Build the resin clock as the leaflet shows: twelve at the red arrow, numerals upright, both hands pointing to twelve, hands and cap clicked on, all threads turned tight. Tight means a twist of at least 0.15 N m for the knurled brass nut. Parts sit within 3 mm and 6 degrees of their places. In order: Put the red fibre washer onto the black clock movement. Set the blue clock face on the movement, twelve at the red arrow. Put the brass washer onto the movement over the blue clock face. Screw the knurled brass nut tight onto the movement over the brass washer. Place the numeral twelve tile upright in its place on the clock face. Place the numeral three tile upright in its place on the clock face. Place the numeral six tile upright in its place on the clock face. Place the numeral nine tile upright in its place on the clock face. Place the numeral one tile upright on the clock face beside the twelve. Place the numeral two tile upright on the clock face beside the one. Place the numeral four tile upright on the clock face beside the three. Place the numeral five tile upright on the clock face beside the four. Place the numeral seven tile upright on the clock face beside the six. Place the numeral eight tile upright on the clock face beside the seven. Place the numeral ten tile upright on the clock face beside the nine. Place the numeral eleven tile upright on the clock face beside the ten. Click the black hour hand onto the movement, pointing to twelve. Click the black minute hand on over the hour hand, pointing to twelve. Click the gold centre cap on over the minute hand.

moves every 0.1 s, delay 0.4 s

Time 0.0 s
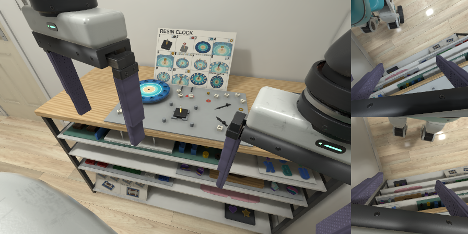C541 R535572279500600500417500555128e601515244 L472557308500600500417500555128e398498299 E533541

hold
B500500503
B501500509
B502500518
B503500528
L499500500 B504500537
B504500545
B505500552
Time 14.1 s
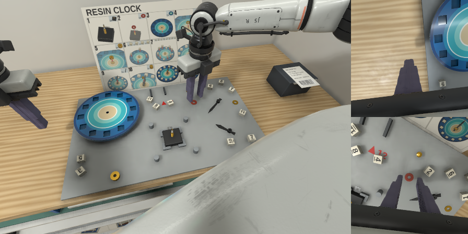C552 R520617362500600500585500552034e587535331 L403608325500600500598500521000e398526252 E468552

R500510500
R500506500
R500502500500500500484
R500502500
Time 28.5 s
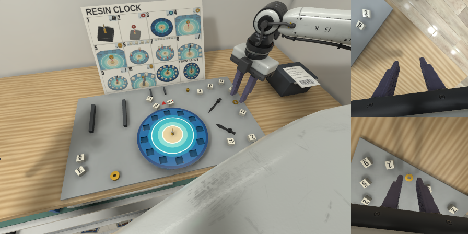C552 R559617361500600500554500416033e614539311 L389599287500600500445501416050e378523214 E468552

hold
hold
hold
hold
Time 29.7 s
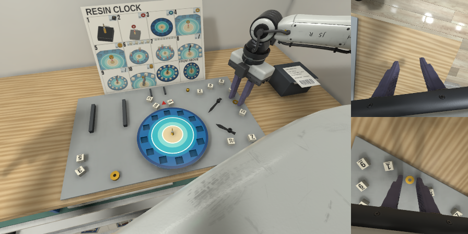C552 R559622362500600500554500416033e613539312 L377596285500600500418500443050e377523210 E468552

hold
R500502499500500500495
hold
hold
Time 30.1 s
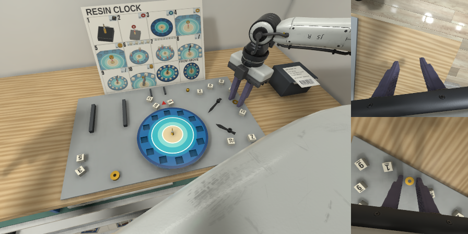C552 R559623362500600500554500416021e613539312 L377596285500600501418500443050e377524210 E468552

hold
R495492496500499500500
R487483491500497500500
R473479482500493500500
R460481473500490500500e488490512 Le500499500
R454483469500489500500
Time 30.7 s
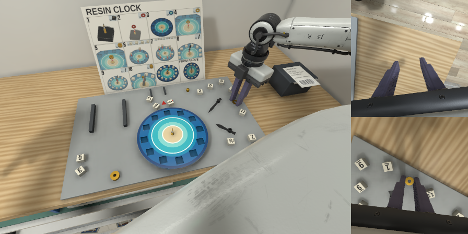C552 R559623361500600500554500416020e613539312 L377596285500600500418500443050e377524210 E468552

R453484469499488500500
R454487469499488500500
R454487469499488501500
R453487469499488501500e466485521
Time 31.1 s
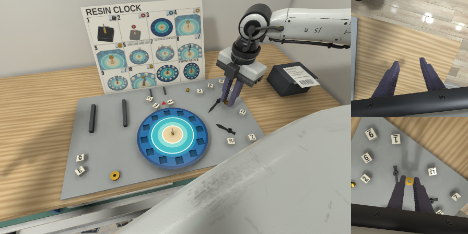C552 R545614352500600501564501423020e611537314 L377597285500600500418500443050e377524210 E468552

R452489468499488501500
R452491468500488500500
R455495469500489500500
R465500476499491501500
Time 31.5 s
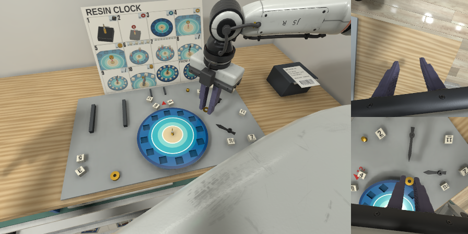C552 R524608338500600500577500436020e599533324 L377597285500600500418500443050e377523210 E468552

R477505485499494501500
R489505494
R497501499
R500500500500500501500
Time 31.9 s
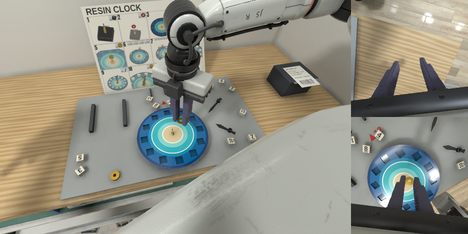C552 R504605325501600501587499451020e579526333 L377596285500600500418500443050e377523210 E468552

hold
R501501501
R500506501
R500512500
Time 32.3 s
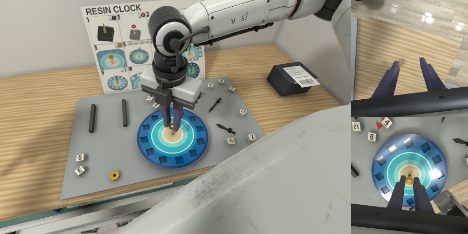C552 R499606322500600500589500454020e572526335 L377596285500600500418500443050e377523210 E468552

R500515500
R500514500e497503501
R500512500
R500509500
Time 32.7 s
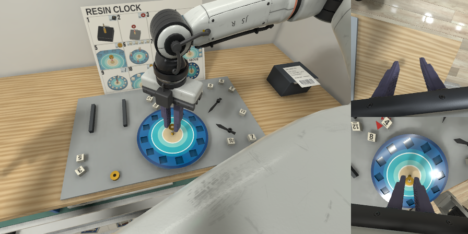C552 R499608322500600500589500454020e572527335 L377596285500600500418500443050e377523210 E468552

hold
hold
hold
R500503500
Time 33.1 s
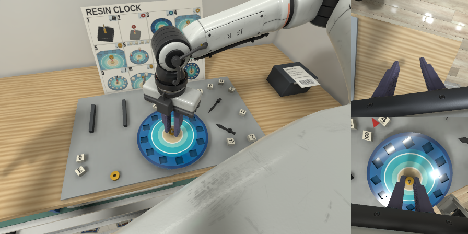C552 R499614322500600500589500454020e571529336 L377596285500600501418500443050e377523210 E468552

R500506500
R500505500
R500503500
hold
hold
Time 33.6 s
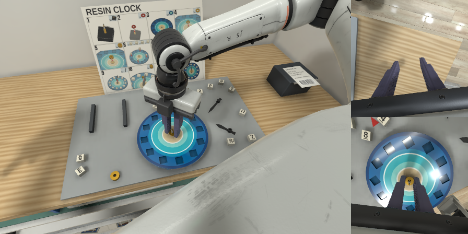C552 R499615322500600500589500454020e571530336 L377597285500600500418500443050e377524210 E468552

hold
R500500500500500500510
R500500500500500500509
hold
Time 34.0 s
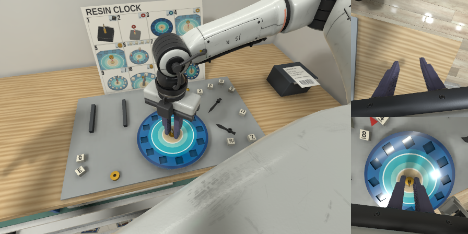C552 R499616322500600500589500454020e571531336 L377596285500600500418500443050e377524210 E468552

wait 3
R500493500
R500479500
R495471496500494500500
R486470489500484500500
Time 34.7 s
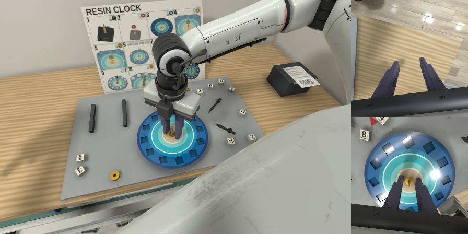C552 R499616322500600500589500454029e571531336 L377596285500600500418500443050e377524210 E468552

R474482481500471500507
R463501472500458499500e451495504
R457514466500450499500
R455517465500449500500
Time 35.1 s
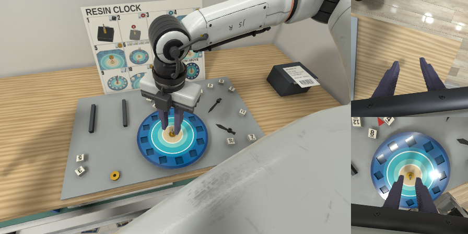C552 R497607321500600500592500460029e571527335 L377596285500600500418500443050e377523210 E468552

R455518466500449501500
R455519466500448501500
R460517470499455501500
R470512478499467501500
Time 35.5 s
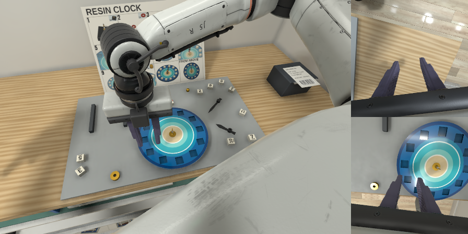C552 R481608308501600500597499525036e552525337 L377597285500600500418500443050e377523210 E468552

R483507487500480501500
R493503495500492501500
Re500498500
R500500500500500501500
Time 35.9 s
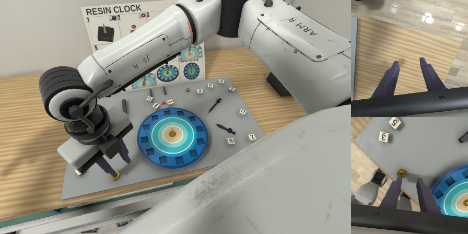C552 R463615294501600500557499582036e527532333 L377597285500600500418500443050e377523210 E468552

hold
hold
R500506501
R500513500
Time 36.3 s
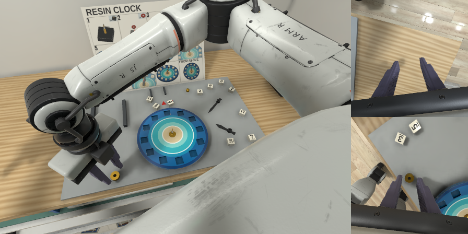C552 R460617292500600500546500589036e522533330 L377597285500600500418500443050e377524210 E468552

R500514500
R500510500500500500479
R500506500
R500504500
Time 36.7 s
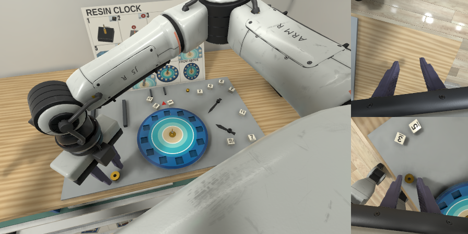C552 R460619292500600500546500589036e522533330 L377597285500600500418500443050e377524210 E468552

hold
hold
hold
hold
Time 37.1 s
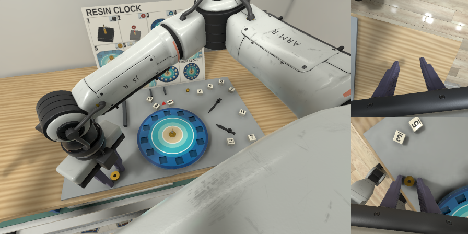C552 R460623292500600500546500589036e521536330 L377597285500600500418500443050e377524210 E468552

hold
R505492503500489500500
R511484508500476500500
R517482513499463500500
R520483516499454500500
R522485517500450500500
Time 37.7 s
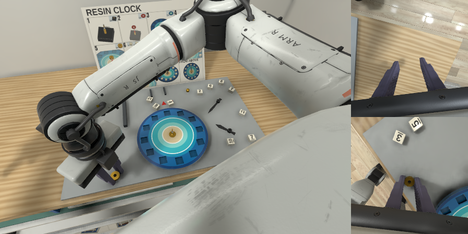C552 R460623292500600500544500590024e521536330 L377597285500600500418500443050e377524210 E468552

R523487517501449499500
R522488517500448499500e528492506
R522489517500448499500e529492505
R522490517500448500500
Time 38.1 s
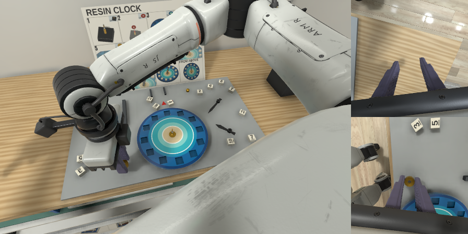C552 R468615298499600500485500599024e531533334 L377597285500600500418500443050e377524210 E468552

R522490517500449500500
R522491517500449499500
R522493517501448499500
R522494518501448500500
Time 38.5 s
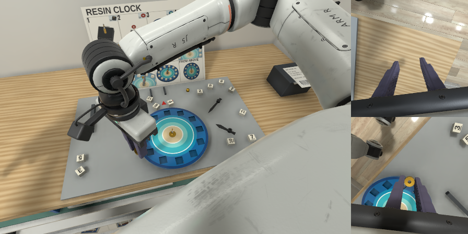C552 R478610306499600500419500559024e544529337 L377597285500600500418500443050e377524210 E468552

R522494518500448499500e527498498
R522496517500448499500e526499497
R521498516500451500500e525501496
R517502512500461500500e521505497
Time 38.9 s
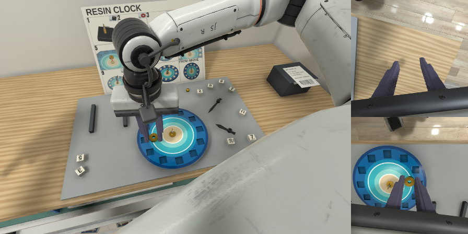C552 R488606313499600500401499484024e557530337 L377597285500600501418500443050e377524210 E468552

R511506509501474499500e512506499
R505505505501487499500e503501499
Re501501500
R500499500500499500500
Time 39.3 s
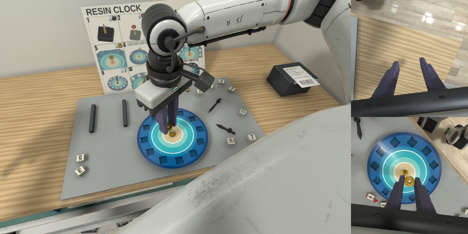C552 R498605321499600499444499417024e572531336 L377597285500600501418500443050e377524210 E468552

hold
L500501500
R500502499
R500507499
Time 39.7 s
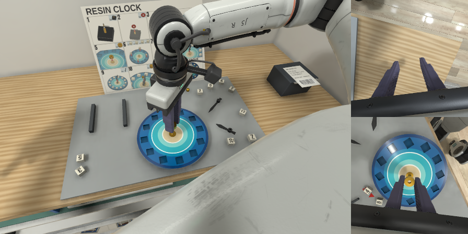C552 R499606322500600500454500411024e573532336 L377596285500600501418500443050e377524210 E468552

R500512500
R500514500
R500514500
R500512500
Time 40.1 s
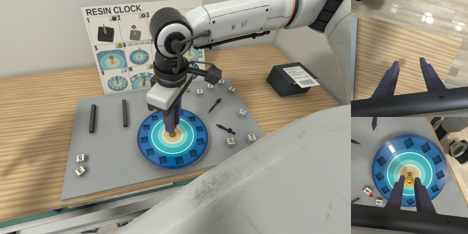C552 R499607322500600500454500411024e573532336 L377597285500600500418500443050e377524210 E468552

R500509500
R500506500
R500505500
hold
